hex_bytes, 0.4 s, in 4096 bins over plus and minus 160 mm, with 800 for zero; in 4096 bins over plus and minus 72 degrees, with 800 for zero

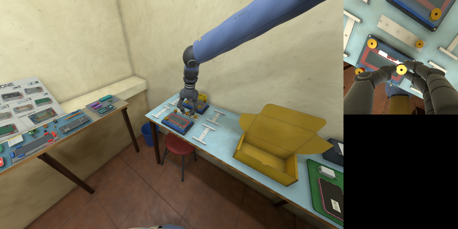R 101 477 592, 1 100 0, 98 -1 -20, 17, tips 0 -21 177, 15 18 178, -15 19 179. Base. Camera 580, 0 64 76, 100 0 0

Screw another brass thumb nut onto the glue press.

5F174A7FA8047FF2F0FBF800800800800800800800800800800800800
